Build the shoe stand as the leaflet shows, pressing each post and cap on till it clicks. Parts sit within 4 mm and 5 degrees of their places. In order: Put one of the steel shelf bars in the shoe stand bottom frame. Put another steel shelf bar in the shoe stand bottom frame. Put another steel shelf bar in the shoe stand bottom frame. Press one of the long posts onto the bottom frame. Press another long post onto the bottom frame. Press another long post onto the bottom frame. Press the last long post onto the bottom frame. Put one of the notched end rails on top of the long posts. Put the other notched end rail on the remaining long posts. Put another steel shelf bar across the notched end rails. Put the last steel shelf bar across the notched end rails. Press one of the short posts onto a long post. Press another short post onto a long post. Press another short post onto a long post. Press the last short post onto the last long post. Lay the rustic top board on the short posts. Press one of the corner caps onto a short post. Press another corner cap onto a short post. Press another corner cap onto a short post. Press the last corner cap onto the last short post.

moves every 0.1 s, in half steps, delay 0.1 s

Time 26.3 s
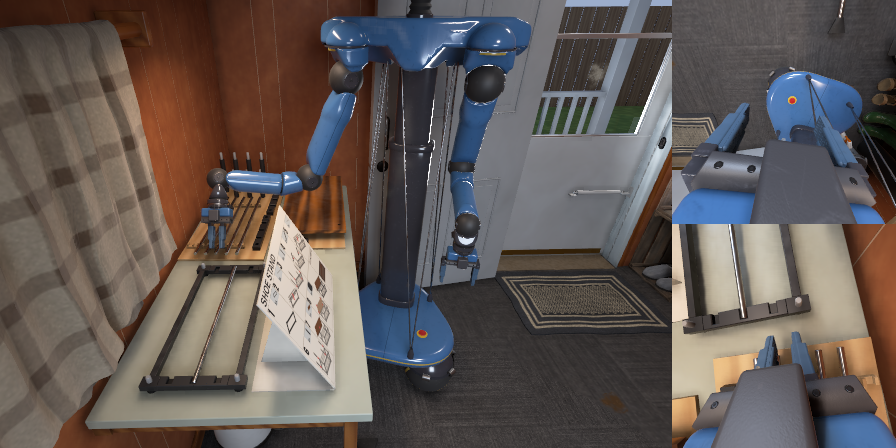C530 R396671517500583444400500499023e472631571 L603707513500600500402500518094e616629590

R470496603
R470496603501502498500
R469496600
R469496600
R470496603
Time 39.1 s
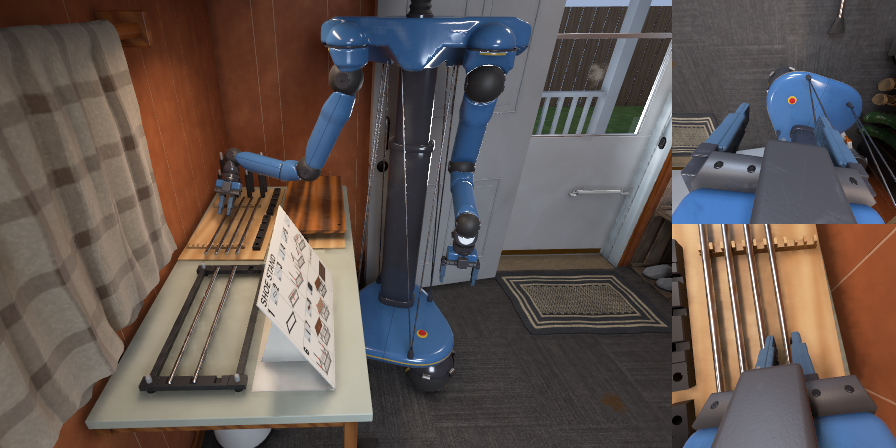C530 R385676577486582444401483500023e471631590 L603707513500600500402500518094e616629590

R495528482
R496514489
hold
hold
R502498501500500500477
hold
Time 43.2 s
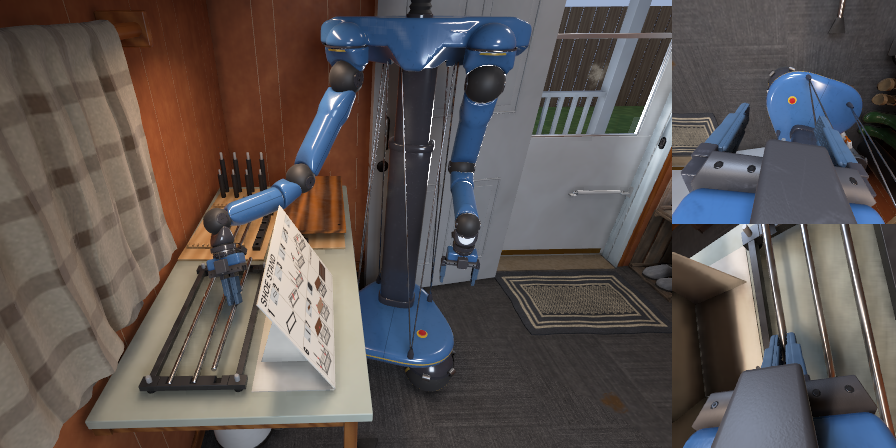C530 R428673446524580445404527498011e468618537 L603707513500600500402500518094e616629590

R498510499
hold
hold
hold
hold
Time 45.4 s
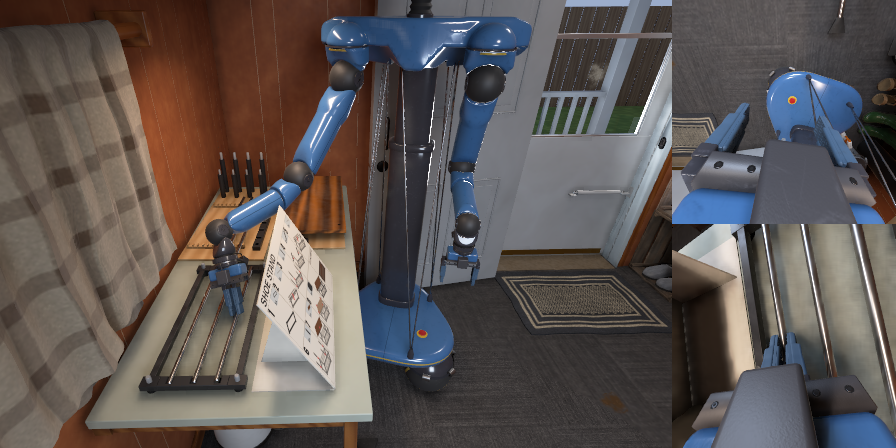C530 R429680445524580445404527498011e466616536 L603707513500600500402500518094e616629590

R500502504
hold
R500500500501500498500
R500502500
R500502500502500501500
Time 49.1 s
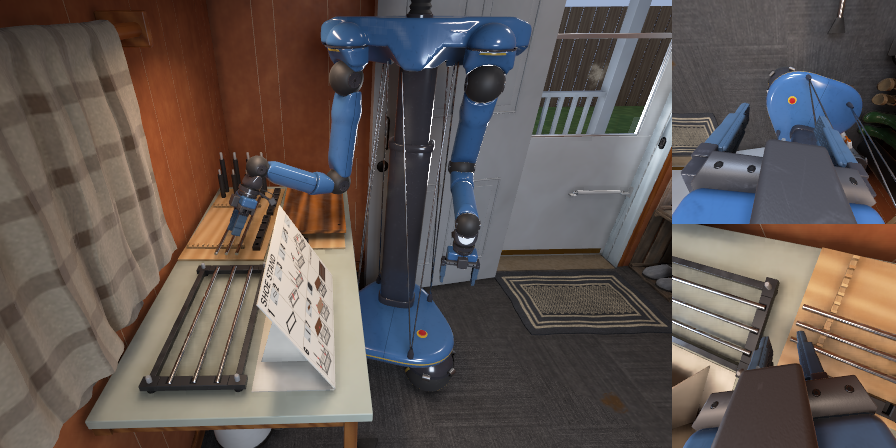C530 R410659522460586468453511587037e499638576 L603707513500600500402500518094e616629590

R495474588505538504500
R495476586505538503500
R497476587507536503500
R499476588506536505500
R499476588505536504500
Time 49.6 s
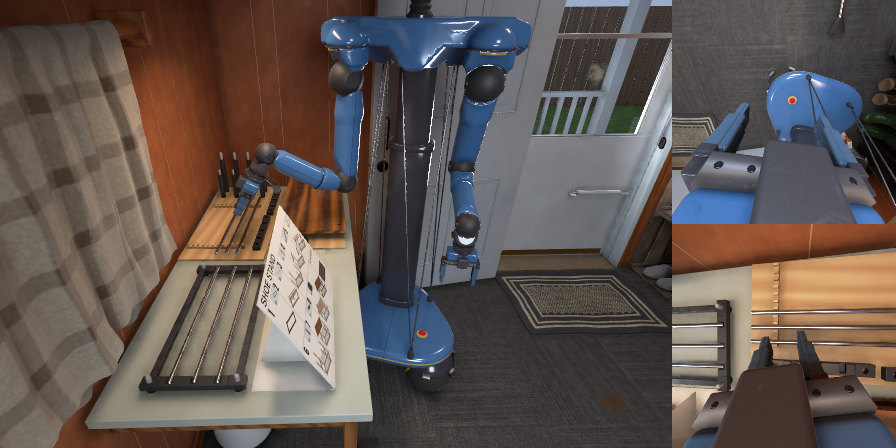C530 R409652547449585488486506599037e505638580 L603707513500600500402500518094e616629590

R499476588505536504500
R499476588506536505500
R501476589507536503500
R503478589505538503500
R503478589505538504500
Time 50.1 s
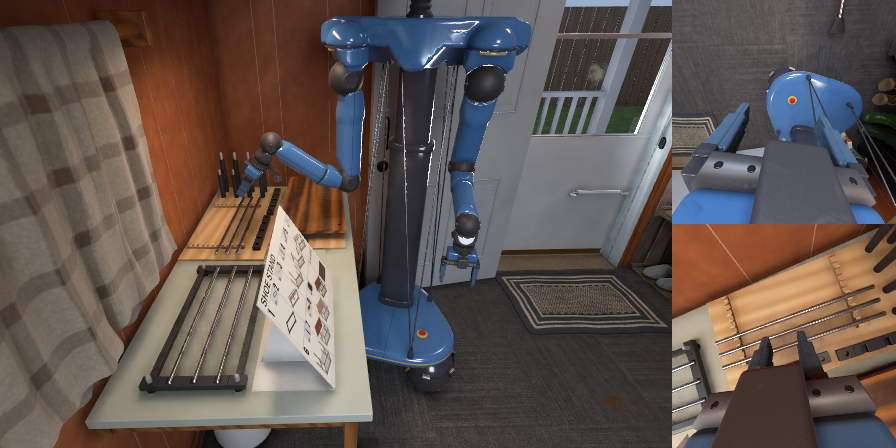C530 R409645571445583511521501598037e508638581 L603707513500600500402500518094e616629590

R503478589505536504500
R503478589506536505500
R505480588507536503500
R505480588505536503500
R505480588505536504500
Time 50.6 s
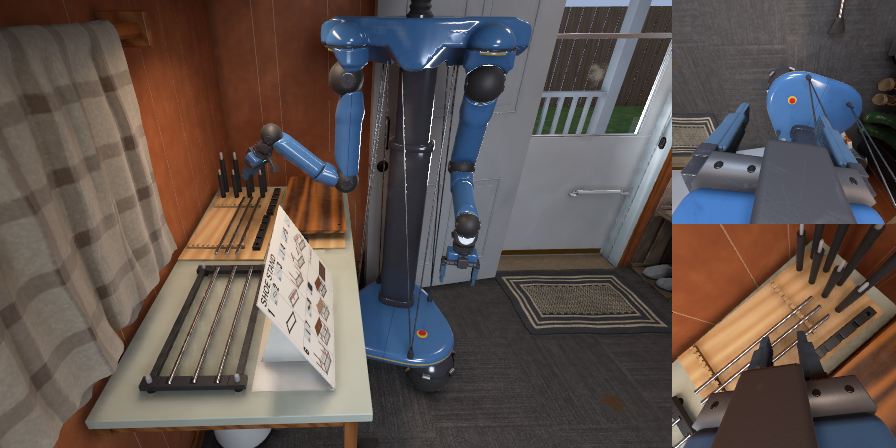C530 R410639597450580533554499584037e505638580 L603707513500600500402500518094e616629590

R507480589506538505500
R509482590506538505500
R510482588505536504500
R510482588505536503500
R510484588505536503500
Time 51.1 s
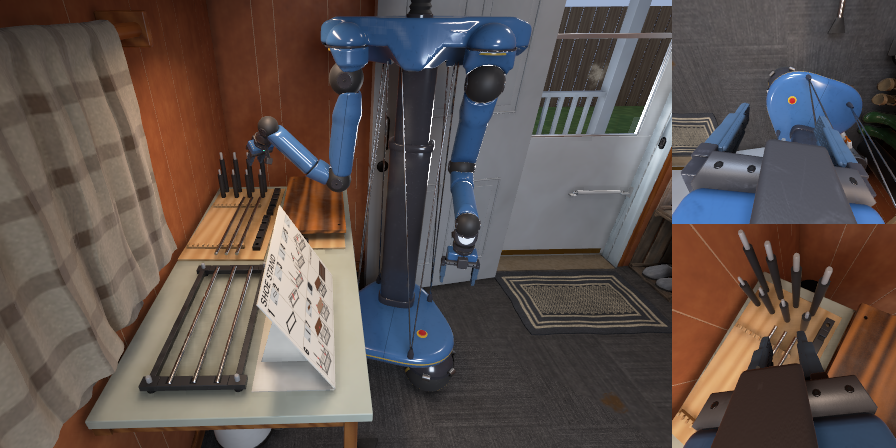C530 R412634622462576552580499560037e498638581 L603707513500600500402500518094e616629590

R511486585505536504500
R512486578505534504500
R508490559505524503500
R506494536504514502500
R503496517502508501500
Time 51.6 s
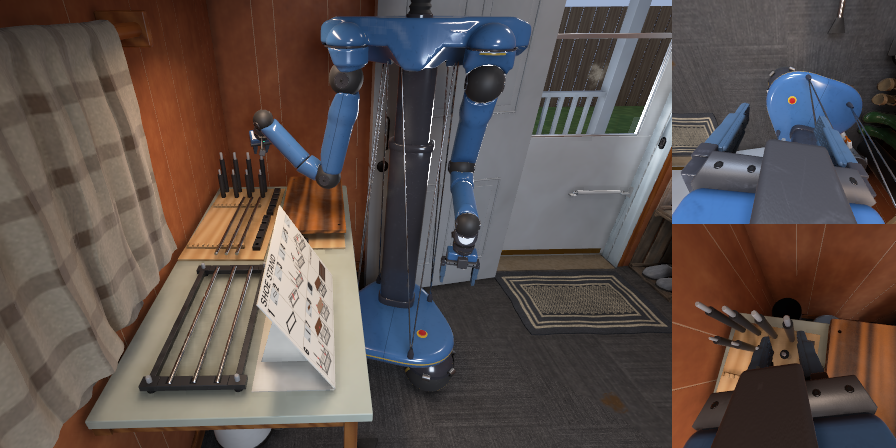C530 R415630644478573565594500533037e488636586 L603707513500600500402500518094e616629590

R500496509500504500500
R500498504500502500500
hold
hold
hold
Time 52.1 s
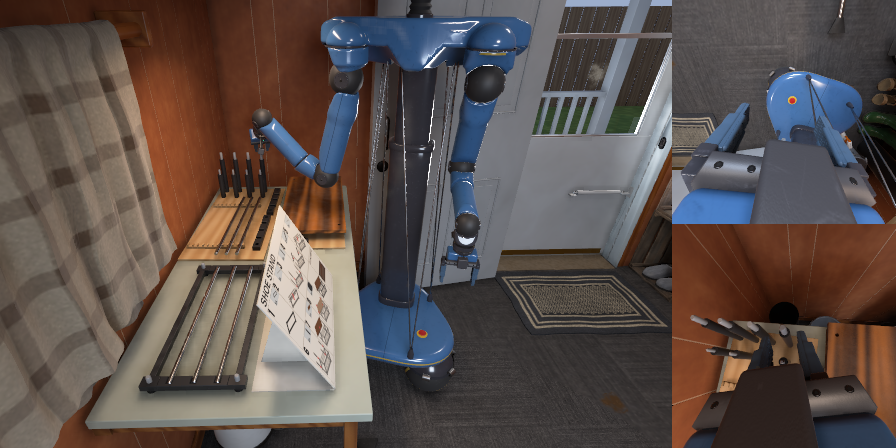C530 R415630646480572566596500529037e487636587 L603707513500600500402500518094e616629590

hold
R496516514
R490532526
R487538532
R488540534
R490534531
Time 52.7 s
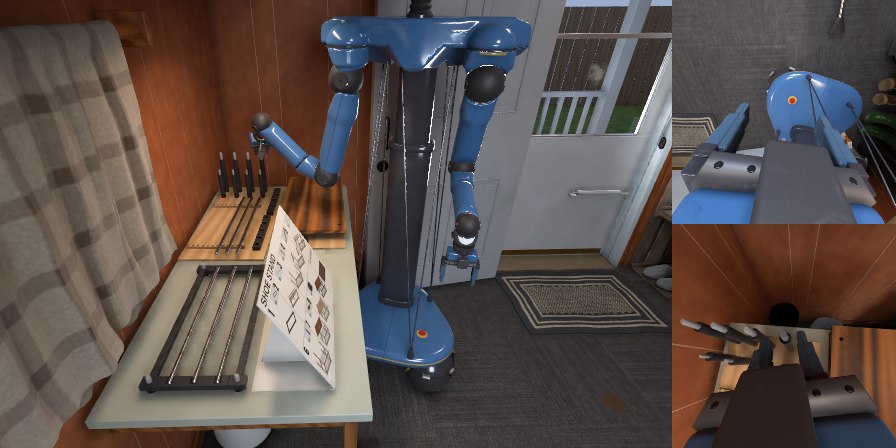C530 R413636651480572566596500529037e488636587 L603707513500600500402500518094e616629590

R494524523
R497512512
hold
hold
R500500500500500500464
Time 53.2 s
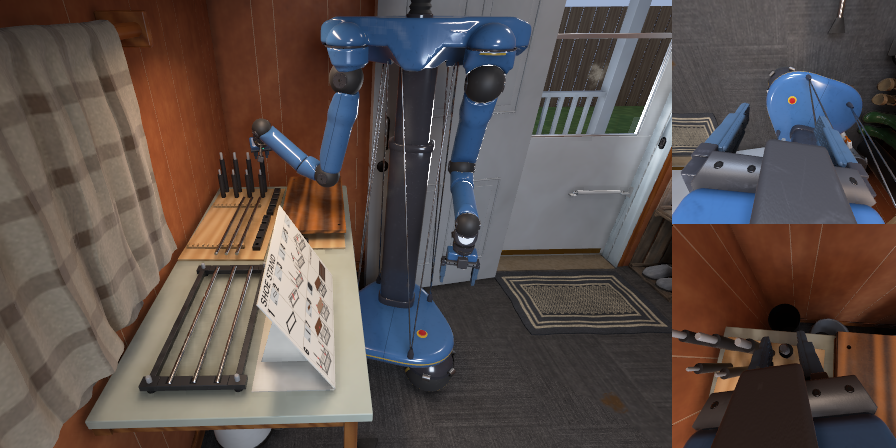C530 R412642656480572566596500529037e488636588 L603707513500600500402500518094e616629590

hold
hold
hold
hold
hold
hold
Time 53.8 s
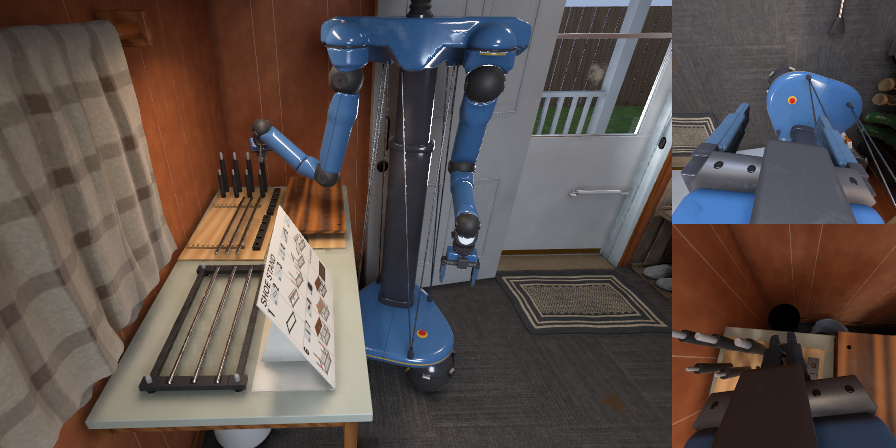C530 R412642656480572566596500529011e488636588 L603707513500600500402500518094e616629590

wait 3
R500478500
R504458495
R517454477500496496500
R531460457500490491500
R535470435501484489500
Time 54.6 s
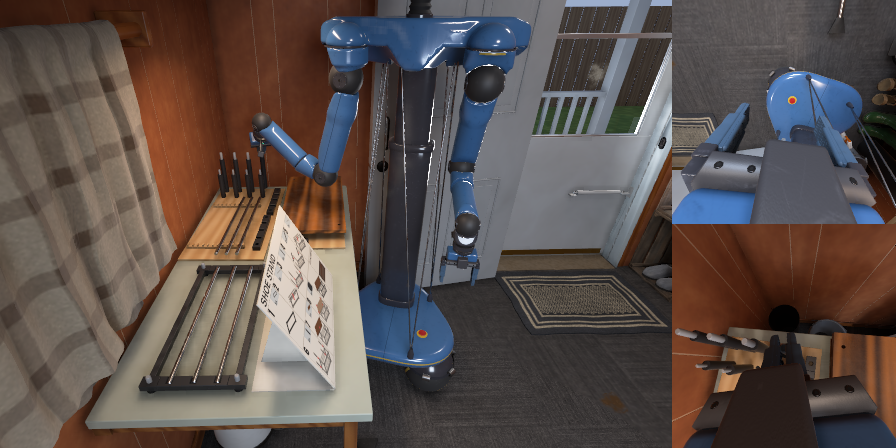C530 R413635654480572566595499530011e486636588 L603707513500600500402500518094e616629590

R530482417501482489500
R512492404501480494500
R493496397499480497500
R483498395498480499500
R477500392498478499500
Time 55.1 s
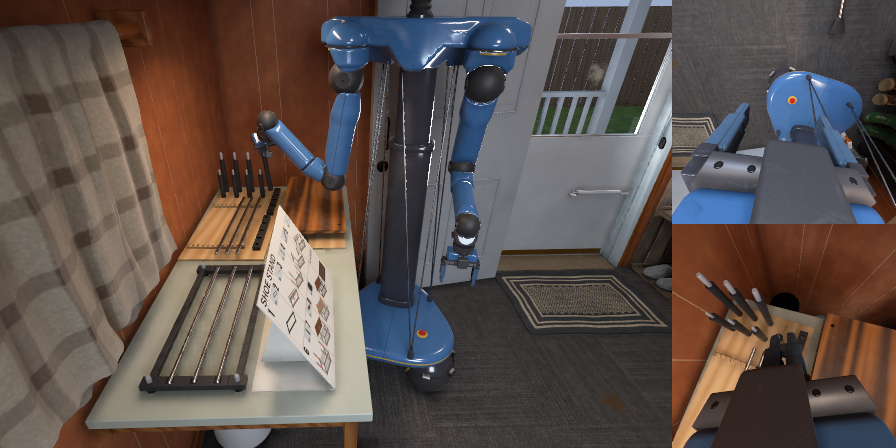C530 R418630631474574563588492546011e494637582 L603707513500600500402500518094e616629590

R475498393497478501500
R472498394498480504500
R470498393498478504500
R468500393499478502500
R466500394498480504500
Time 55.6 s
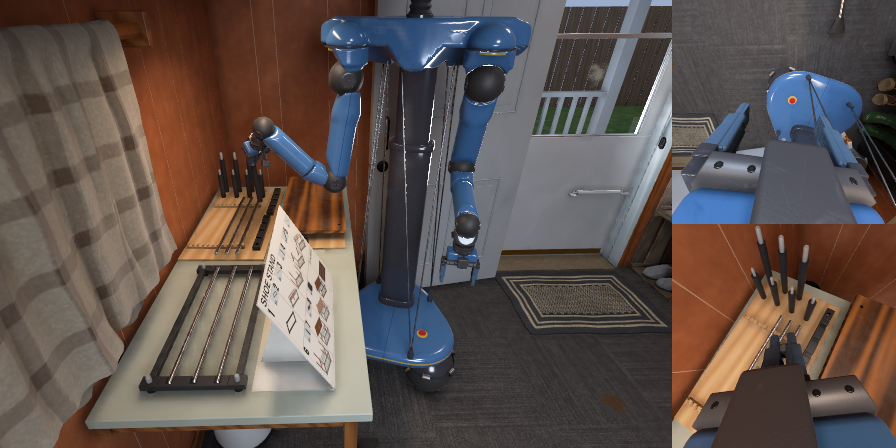C530 R412629601461574555578494563011e495637578 L603707513500600500402500518094e616629590

R466500394497480503500
R466500394497478503500
R466500394498478504500
R466498392498480504500
R468498393498480504500
